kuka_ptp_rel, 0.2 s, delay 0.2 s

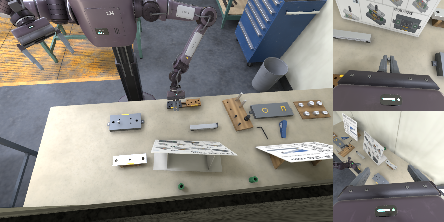R joints 130 66 -80 126 -71 19 -59, 451 -126 1477, 57 49 -65, 69 -72 6, 110. L joints 5 83 -60 117 7 -33 -95, 412 347 961, 64 1 -77, 3 -100 2, 9. Torso joints 923. Base. Camera 938 216 1922, -47 6 -88, 9 100 2

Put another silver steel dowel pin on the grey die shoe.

L: PTP_REL {A1 2.46, A2 -4.78, A3 -2.75, A4 0.37, A5 0.66, A6 0.83, A7 -7.80}
L: GRIP(0.0)
